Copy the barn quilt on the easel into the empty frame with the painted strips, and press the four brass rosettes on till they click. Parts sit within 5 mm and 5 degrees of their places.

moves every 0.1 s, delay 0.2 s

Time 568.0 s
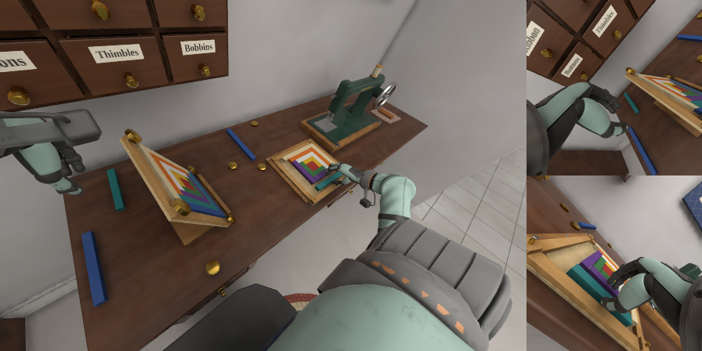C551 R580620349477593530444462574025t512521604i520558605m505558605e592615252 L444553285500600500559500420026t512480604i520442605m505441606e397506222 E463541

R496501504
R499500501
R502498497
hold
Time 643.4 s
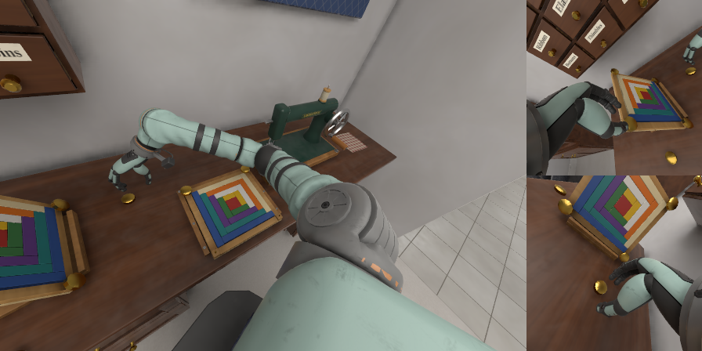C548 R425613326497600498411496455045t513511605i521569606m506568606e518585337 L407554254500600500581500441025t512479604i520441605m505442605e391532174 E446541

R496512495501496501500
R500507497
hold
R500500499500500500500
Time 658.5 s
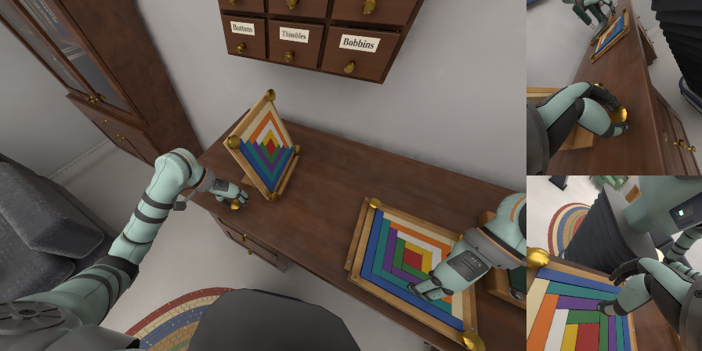C554 R577609260500600500412500452041t513512604i520566605m506566605e628566209 L471618311504600500400504501027t512480604i520440605m505440605e404612263 E511541

L544482471500508499500e529495530
L548491468499508499500e538500525
L549496467499509499500e545502520
L550499467500509499500e549503517
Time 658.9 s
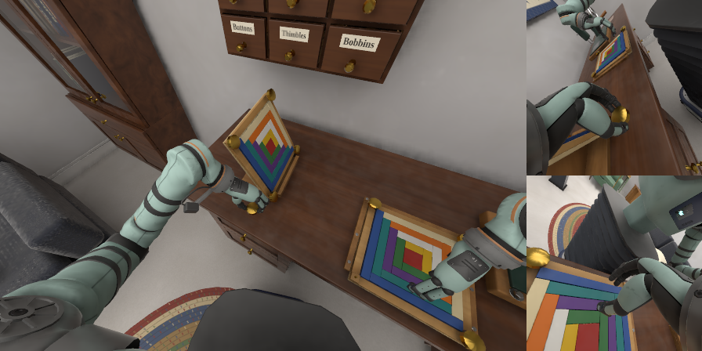C554 R577608259500600500412500452041t513512604i520566605m506566605e628566209 L488607300504600500401504510027t512480604i520440605m505440605e409607274 E511541

L551500467500509499500e553502513
L550501466500510499500e555502508
L550501466500510499500e554498506
L551502466500510499500e547487514
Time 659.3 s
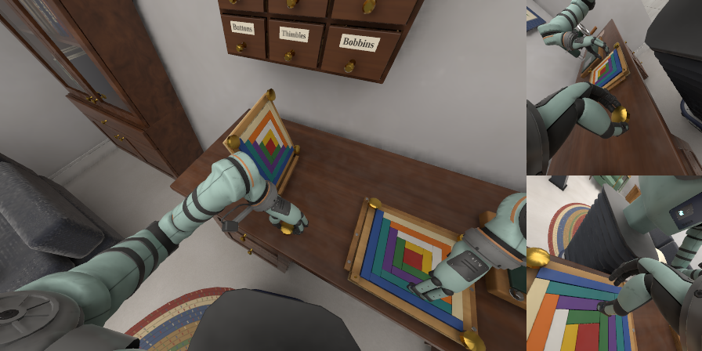C554 R577608259500600500412500452041t513512604i520566605m506566605e628566209 L510606286504600499403504524027t512480604i520440605m505440605e427609281 E511541

L550503466500510499500e541477522
L548505467500510499500e540471524
L542508471500510499500e538473518
L534511477500509499500e533485505
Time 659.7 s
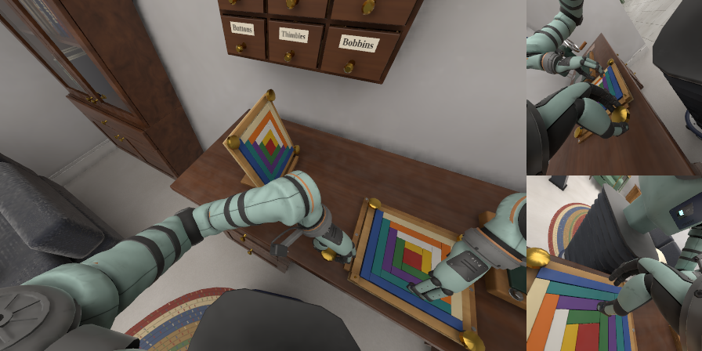C554 R577609259500600500412500452041t513512604i520566605m506566605e627566209 L533607272503600498408504538027t512480604i520440605m505440605e445604287 E511541

L523512484499506498500
L512511491499504498500
L504508496500503499500
Lt501491498i500506499m500504499
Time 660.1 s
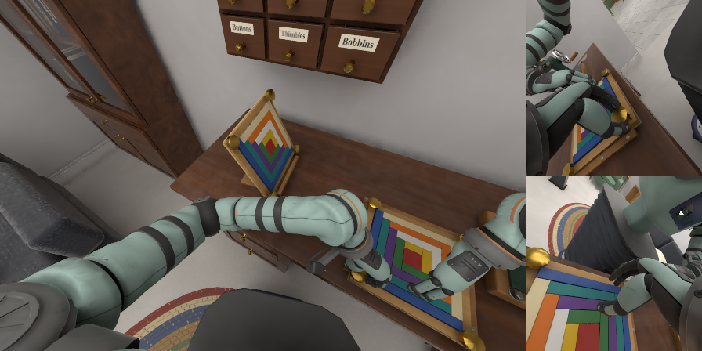C554 R577608259500600500412500452041t513512604i520566605m506566605e627566209 L546612263504600497413504549027t512480604i520440605m505440605e457597291 E511541

hold
hold
L497503497i499505499
L496507495
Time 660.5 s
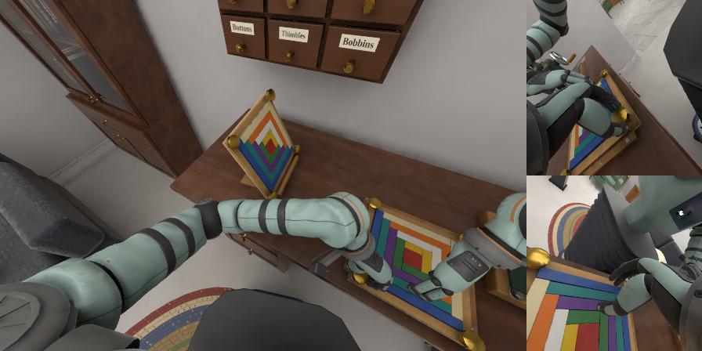C554 R577608259500600500412500452041t513512604i520566605m506566605e627566209 L547613263504600497414505550028t512480604i521440605m505440605e458598289 E511541

L497508497
L498508499
L498507499
L498506499
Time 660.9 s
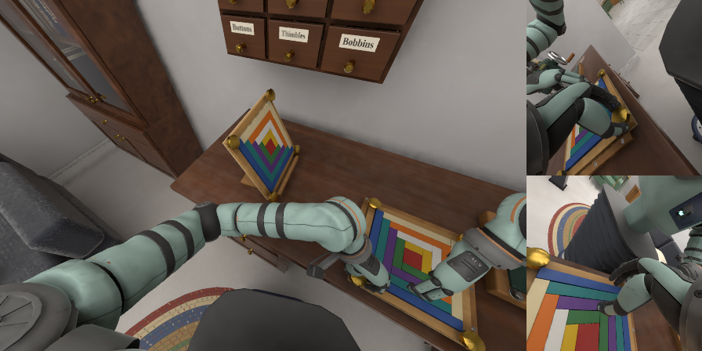C554 R577608259500600500412500452041t513512604i520566605m506566605e627566209 L546616262504600497414505550028t512480604i520440605m505440605e457599288 E511541

L499505499
L499504499
Lt501489498i499506499m500505499
Lt501487497i499507499
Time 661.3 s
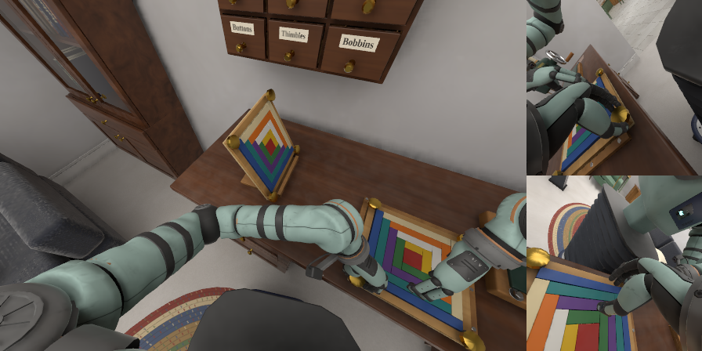C554 R577608259500600500412500452041t513512604i520566605m506566605e627566209 L546618262504600497414505550028t513480604i520440605m505440604e457600287 E511541

Lt501485497i499508499m500506499
hold
hold
L499504500i499508498
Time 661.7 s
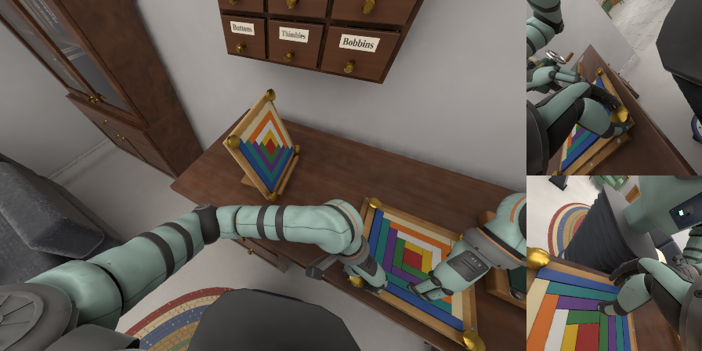C554 R577608259500600500412500452041t513512604i520566605m506566605e627566209 L546618262504600497414505550027t513480604i520440605m505440604e457601287 E511541

hold
L498502499
L499501500
hold
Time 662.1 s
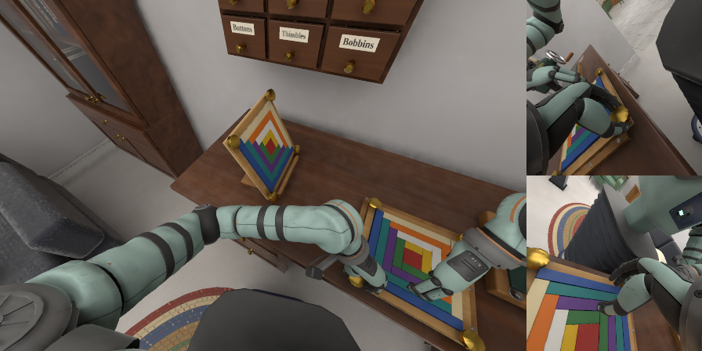C554 R577608259500600500412500452041t513512604i520566605m506566605e628566209 L546618262504600497414505550027t513480604i520440605m506440604e457601287 E511541

L499503500
L499504499
L499504499
L498504500
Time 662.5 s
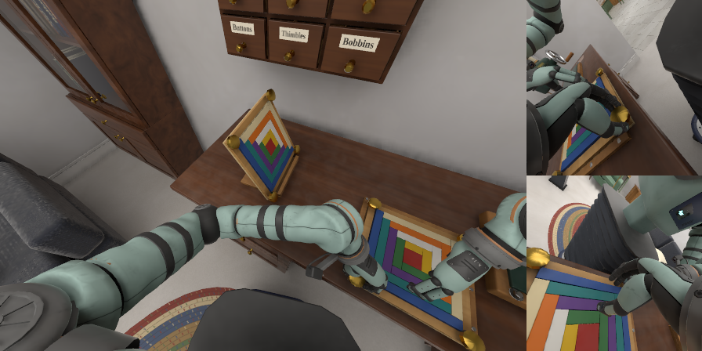C554 R577608259500600500412500452041t513512604i520566605m506566605e628566209 L546618262504600497414505550027t513480604i520440605m506440605e457601287 E511541

L499502501
L500502500
hold
hold
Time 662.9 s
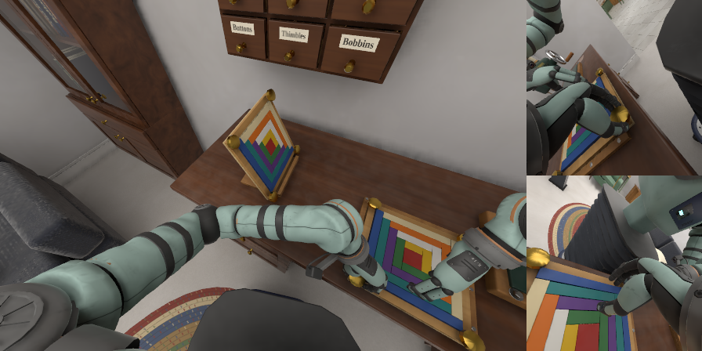C554 R577608259500600500412500452041t513512604i520566605m506566605e627566209 L546618262504600497414505550027t513480604i520440605m506440605e457601288 E511541

L499504499
hold
L499503500
L500502500
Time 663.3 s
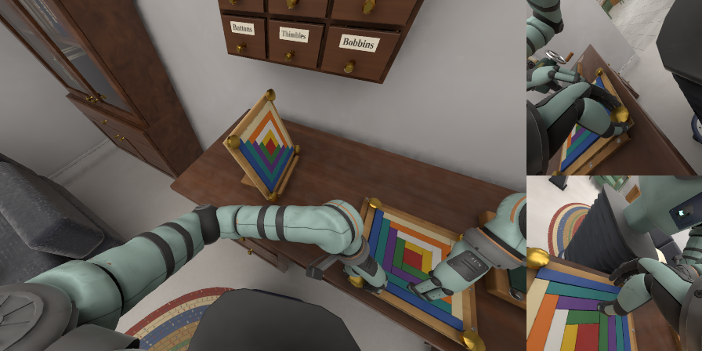C554 R577608259500600500412500452041t513512604i520566605m506566605e628566209 L546618262504600497414505550027t513480604i520441605m506441604e457601287 E511541

L500502499
L499503499t499485496
hold
L499504499
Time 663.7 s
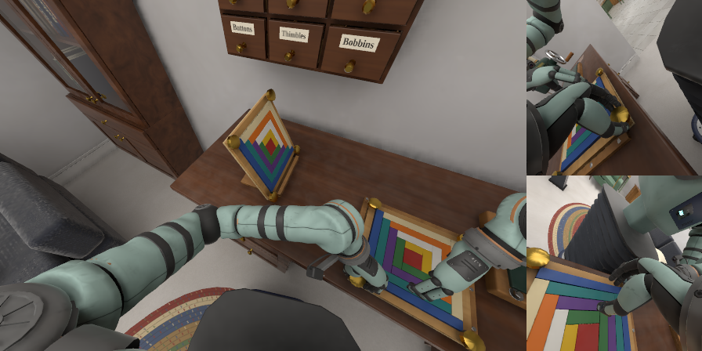C554 R577608259500600500412500452041t513512604i520566605m506566605e628566209 L547618262504600497414505550027t513481605i520441605m506441604e457600287 E511541

hold
L499502499
hold
hold
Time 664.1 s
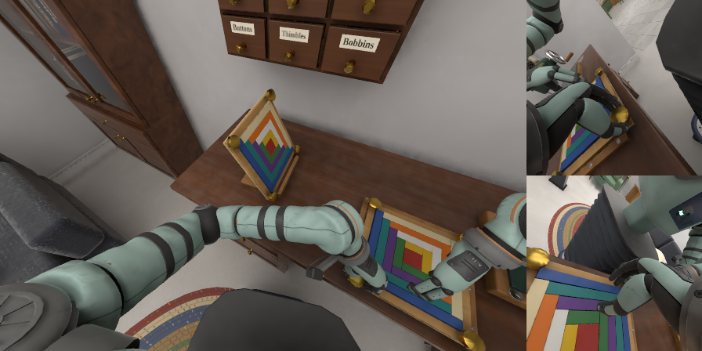C554 R577608259500600500412500452041t513512604i520566605m506566605e628566209 L546618262504600497414505550027t512481604i520441605m506441604e457601287 E511541

hold
L499503499
L498504499
L499504499t502485496i499507499m500505499
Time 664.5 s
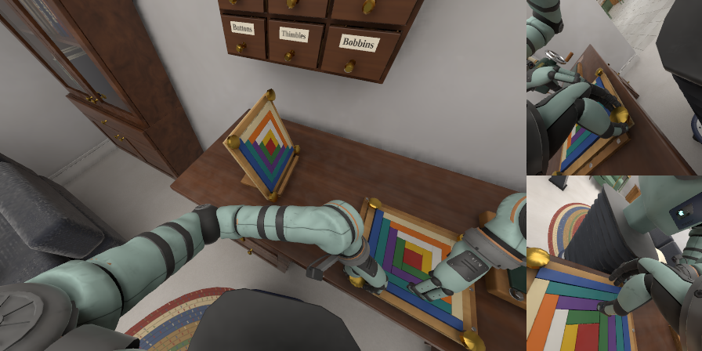C554 R577608259500600500412500452041t513512604i520566605m506566605e628566209 L546618261504600497414505550027t511481604i520441605m506441604e457600287 E511541

L499502499
L497502499
hold
L498503499
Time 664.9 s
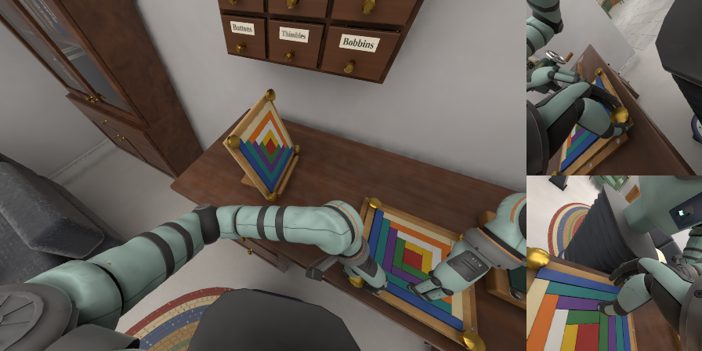C554 R577608259500600500412500452041t513512604i520566605m506566605e628566209 L546618261504600498414505550027t512480604i520441605m506440605e457601287 E511541

hold
L499504499
L498503499
L497502500
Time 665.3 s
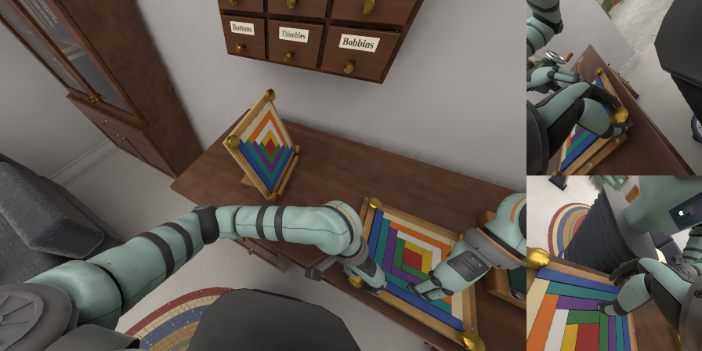C554 R577608259500600500412500452041t513512604i520566605m506566605e627566209 L546618261504600498414505550027t511480604i520440606m506440605e456601287 E511541

L498502500
L499503500
hold
L498504499
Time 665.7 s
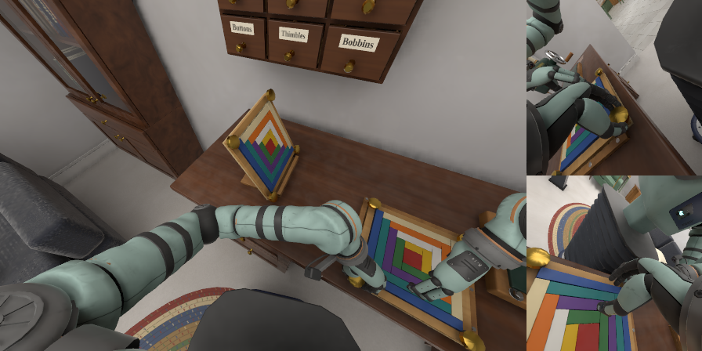C554 R577608259500600500412500452041t513512604i520566605m506566605e627566209 L546618262504600497414505550027t511480604i520440606m506440605e456601287 E511541

Lt503486497i499508498
L498503501
L499502501
hold
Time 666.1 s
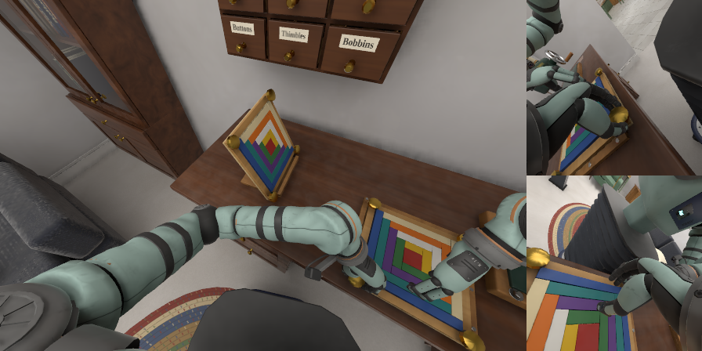C554 R577608259500600500412500452041t513512604i520566605m506566605e627566209 L546618262504600497414505550027t512480604i520440606m506440605e456601287 E511541

hold
L498503499
L498504499
L499504500
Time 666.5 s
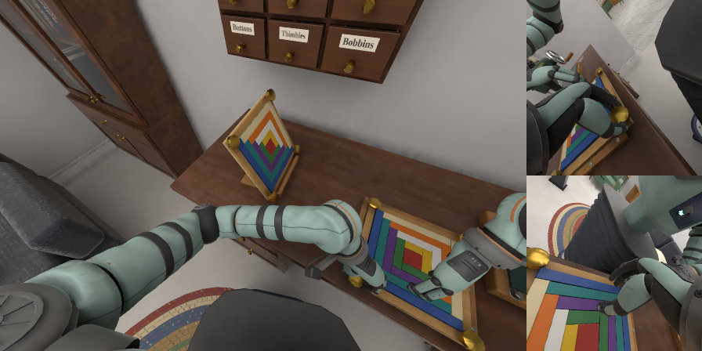C554 R577608259500600500412500452041t513512604i520566605m506566605e627566209 L546618262504600497414505550027t513480604i520440606m506440605e456601288 E511541

L499502501
hold
L499503500
hold
